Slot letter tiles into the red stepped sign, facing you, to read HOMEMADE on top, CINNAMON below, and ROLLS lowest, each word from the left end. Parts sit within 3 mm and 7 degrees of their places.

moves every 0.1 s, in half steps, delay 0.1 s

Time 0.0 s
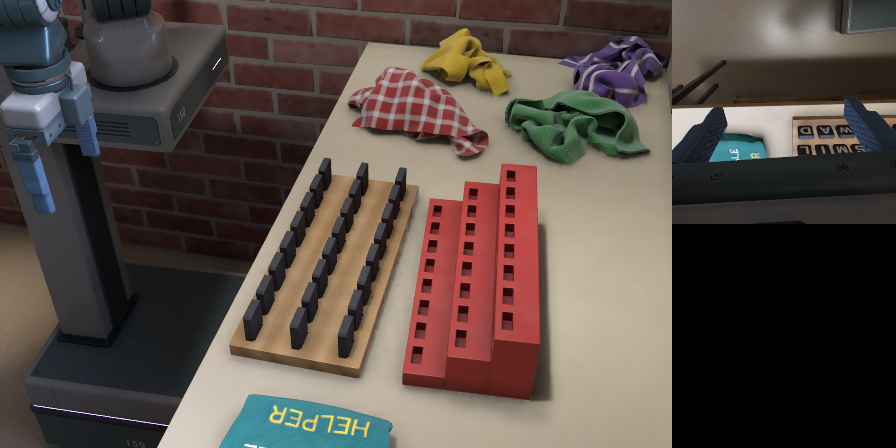C537 R415631452500600500521500598110e417544535

hold
R500494500
R500480500e500482500
R500462500e500464500
R500450500e500452500
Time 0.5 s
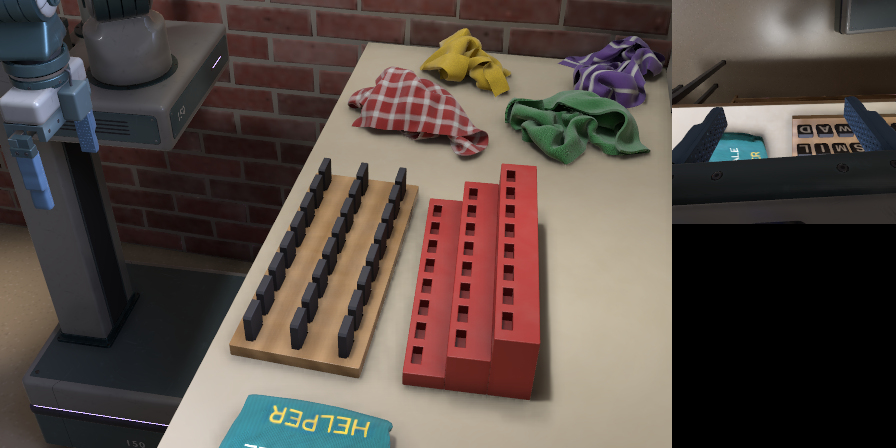C537 R415628452500600500521500598110e417543535

R500450500e499452502
R500454500e500454500
R500470500e501462498
R500488500
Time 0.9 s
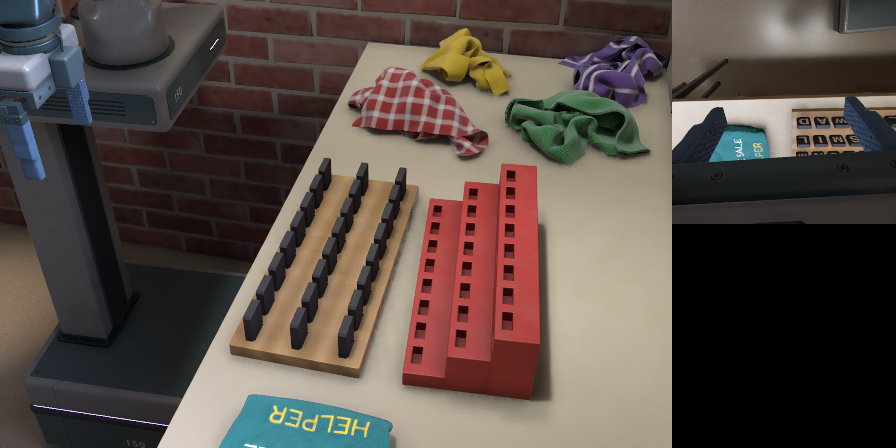C537 R415618452500600500521500598110e417533536

hold
hold
hold
hold
hold
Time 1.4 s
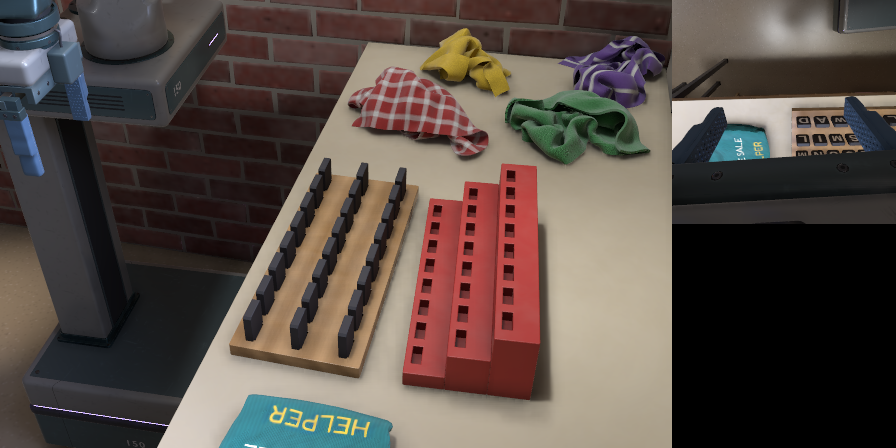C537 R415618452500600500521500598110e417531535

B502500494
B505500481
R500500500 B509500463
R498500499 B513499447
B516499435
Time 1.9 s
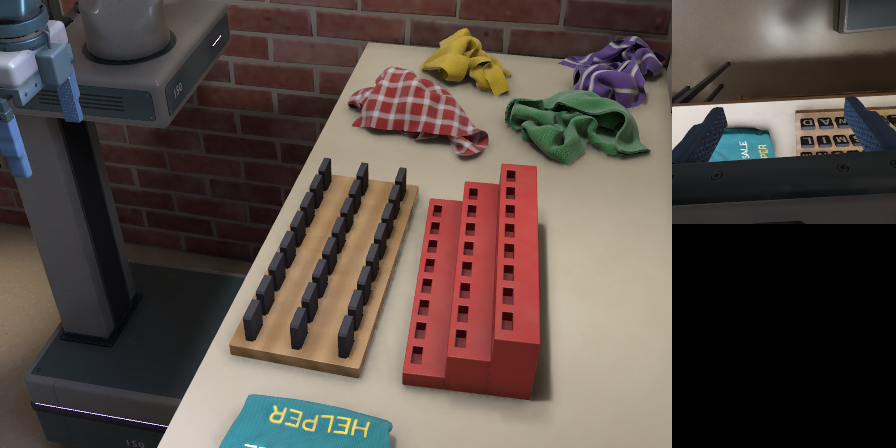C537 R411618451500600500525500597110e417531534

R498500499 B518499427
B519499424
R497500501 B520499423
B519499427
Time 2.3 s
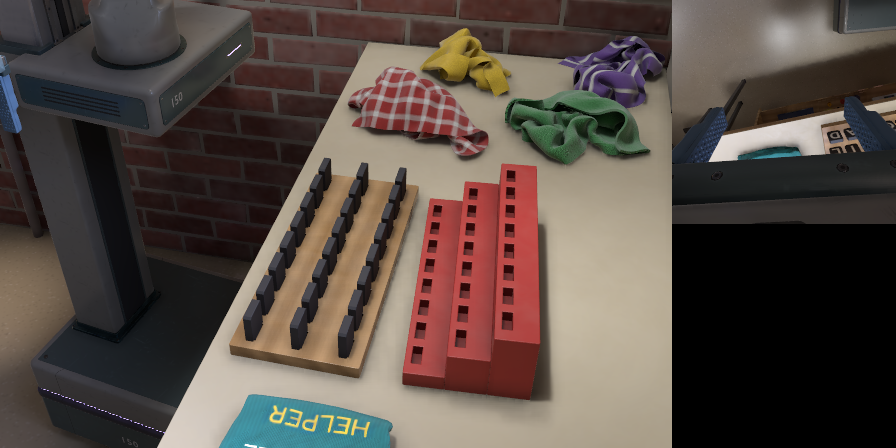C537 R390618447500600500543500590110e412531527

B517499435
B513499447
R503500499 B509499462
B505500479
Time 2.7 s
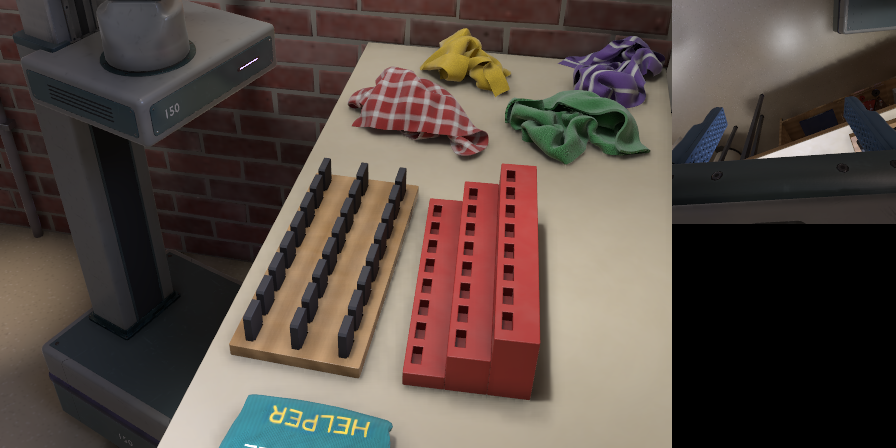C537 R370618447500600500559500581110e406531522

B507500495
R502498501 B517500505
B532500510
B541500511
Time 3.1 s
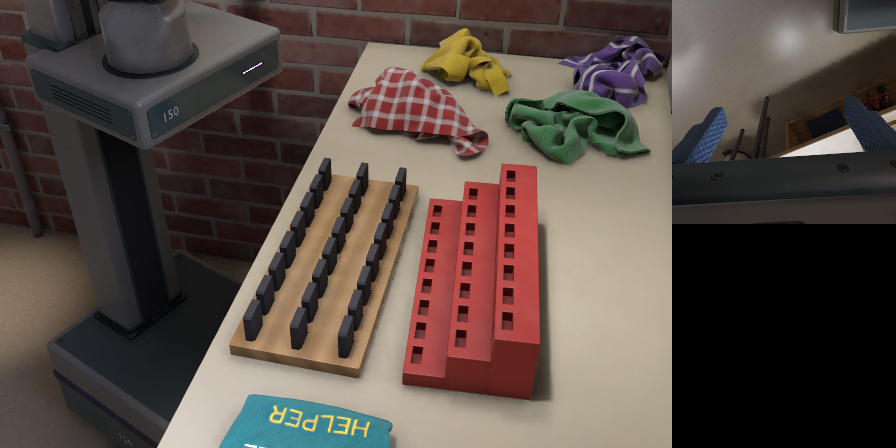C537 R368618446500600500562500579110e407531519

B538500510
R500500500 B524500507
hold
hold
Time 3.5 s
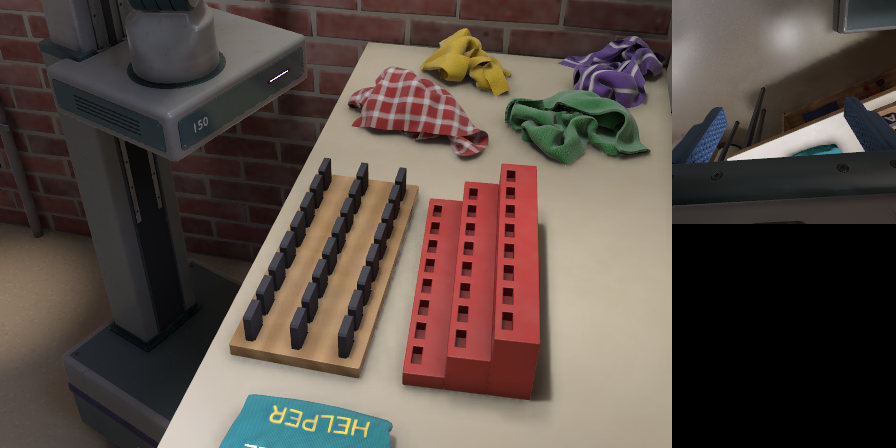C537 R384618436500600500560500580110e420531511

hold
hold
hold
hold
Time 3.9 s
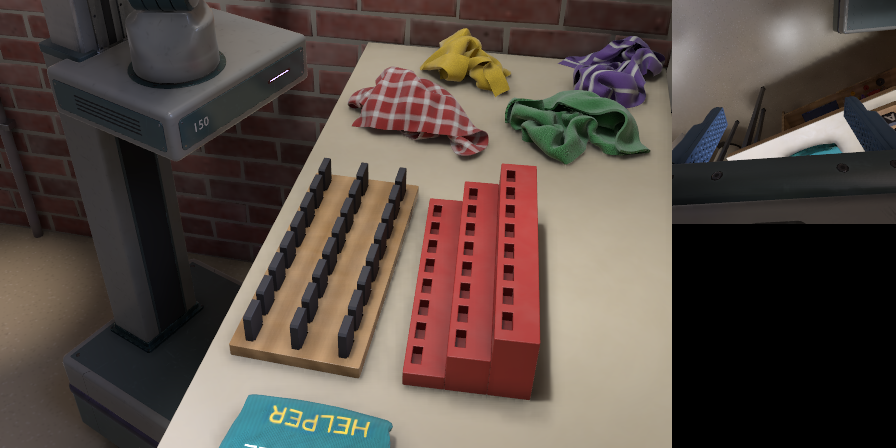C537 R384618436500600500560500580110e420531511

R512502509499498497500
R526506517500494496500
R550508532499488491500
R566512545499486487500
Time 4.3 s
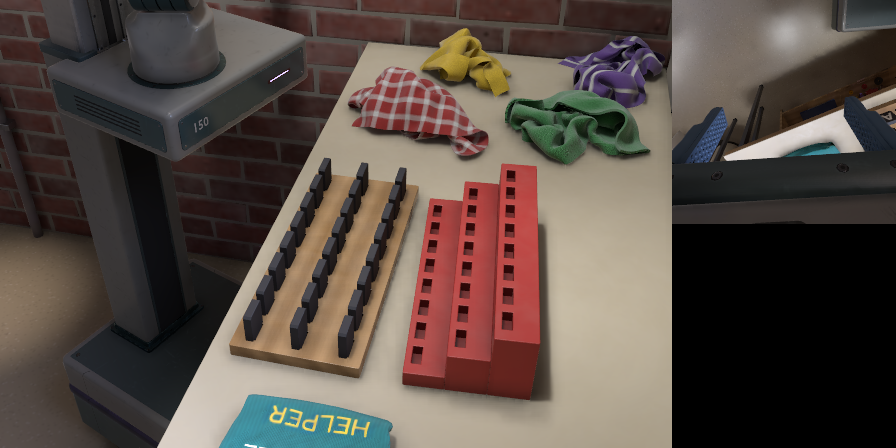C537 R386618438502600500558499581110e420530513

R581514556498482484500
R589516563498480482500
R595518563498478482500
R594518563499478480500
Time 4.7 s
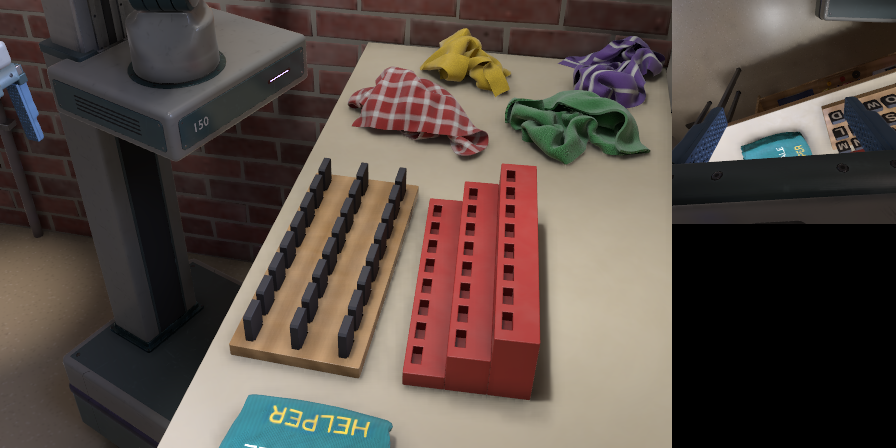C537 R401621448512599499548495588110e423524522

R593516565501480481500
R591516564501480481500
R593516565501480481500
R592518566503480482500
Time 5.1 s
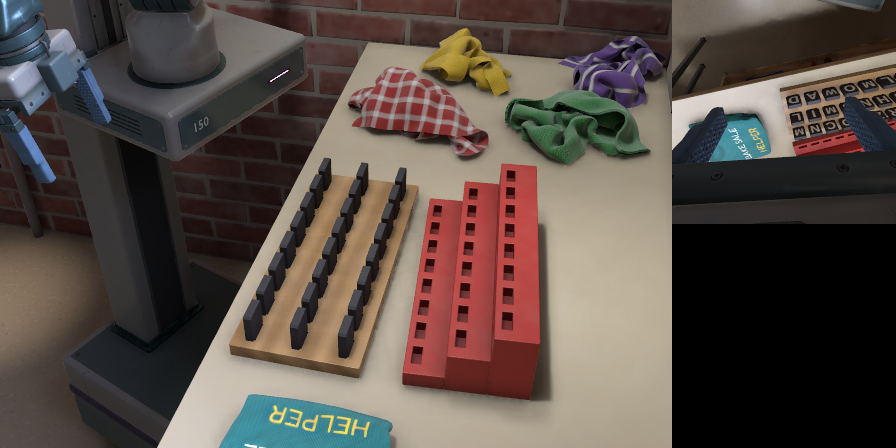C537 R419625461524597501534490594110e425520531

R592516566503478482500
R590516566503478482500
R584516561505480483500
R575514555504484484500
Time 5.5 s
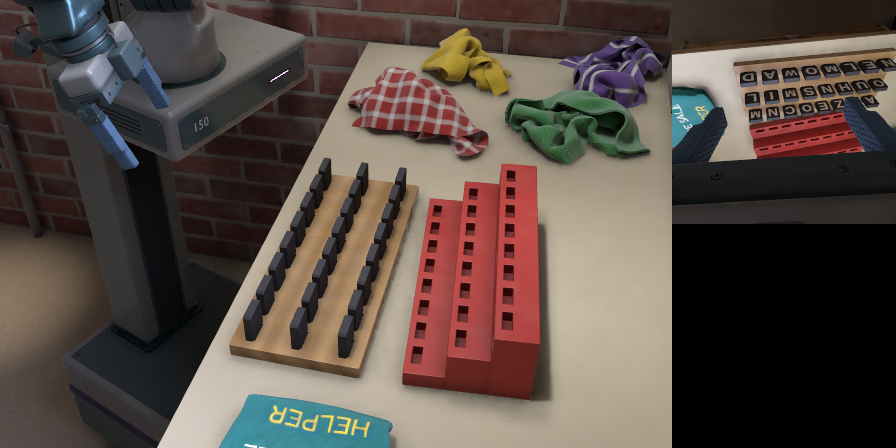C537 R438628474535593507518486597110e427518537

R557510542503488486500
R538506528504492491500
R518502514
R507502505501498498500
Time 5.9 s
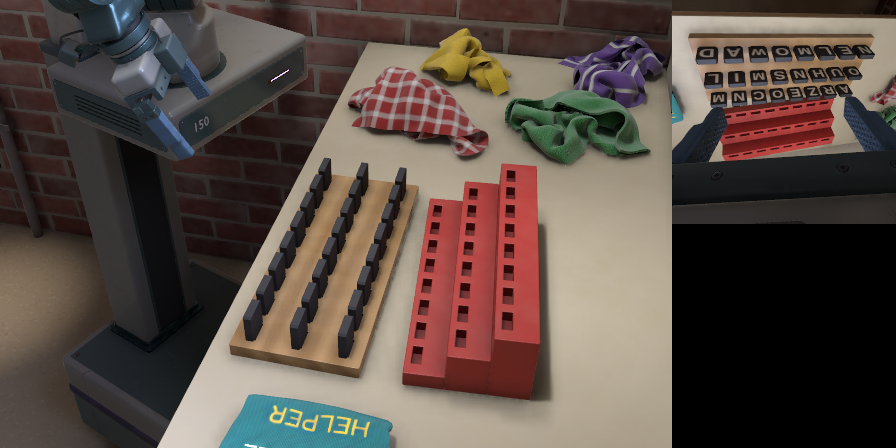C537 R450631483543590513508483598110e428518539

R500500500
hold
hold
hold
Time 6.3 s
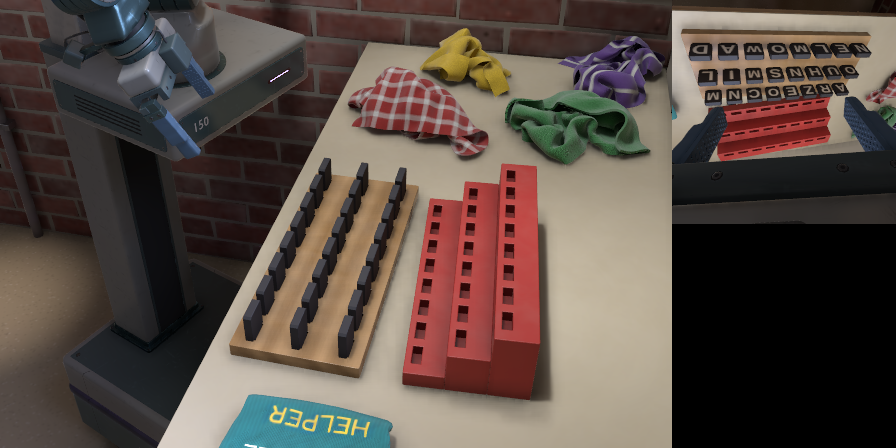C537 R451631484543589513506482598110e428518539

R507504505499494502460
R513510510499490504460
R528520517498480506460
R536526523496474509460
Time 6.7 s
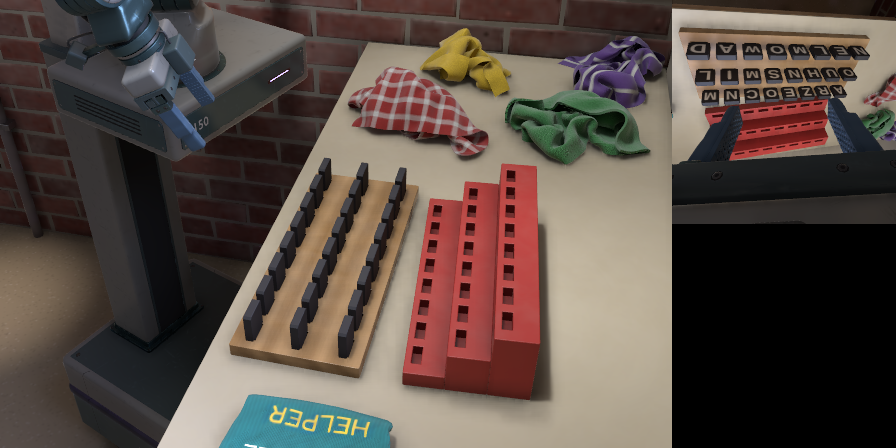C537 R452632484542590514503483598070e428518539

R545532527496468511500
R548534530496466511500
R550534531494464510500
R548534530492464510500
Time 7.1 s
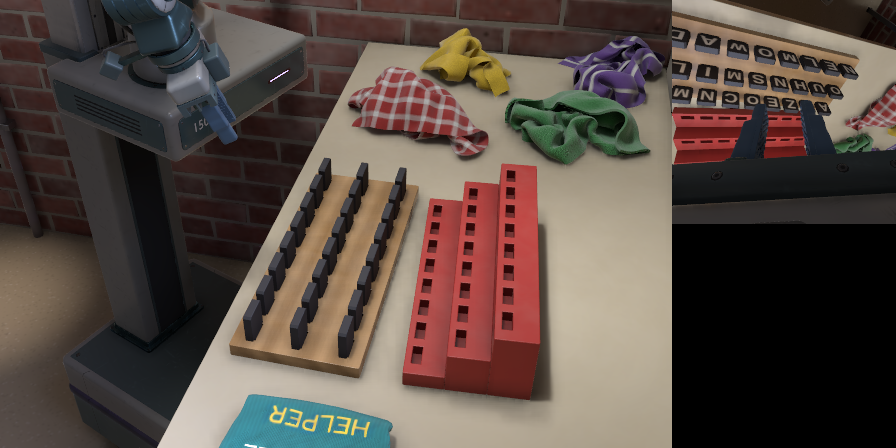C537 R460638490532593520484485598030e432519536

R549534528492464510500
R549536528493464508500
R549536528493464508500
R551536529491464507500
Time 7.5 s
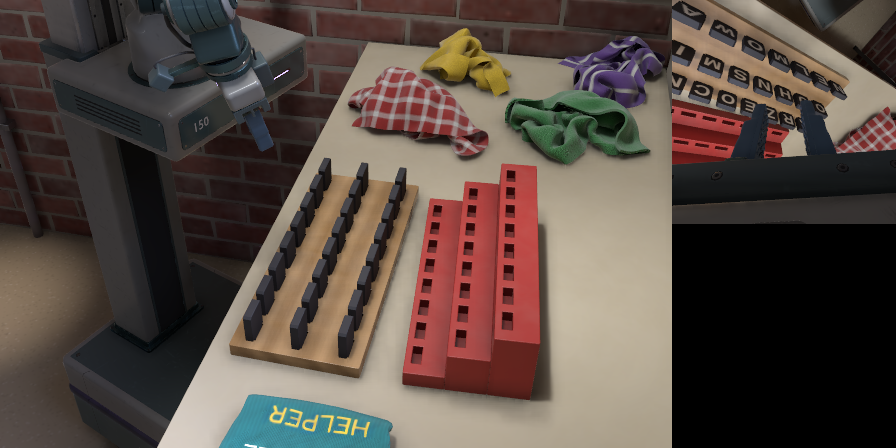C537 R470645495520596521461488591030e437520533

R553536529489464506500
R555538530489464506500
R555540530489464506500
R557544529490464505500
